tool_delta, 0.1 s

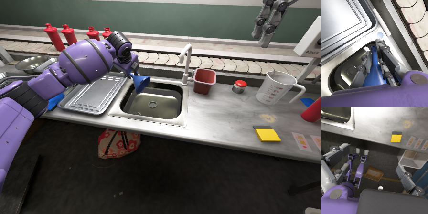R 293 116 303, 0 100 0, 98 0 -19, 128. L -165 398 624, -7 84 54, 54 -42 73, 19. Camera 648, 0 73 69, 100 0 0

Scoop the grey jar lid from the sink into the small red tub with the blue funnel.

R500500500 L498498504500500500481
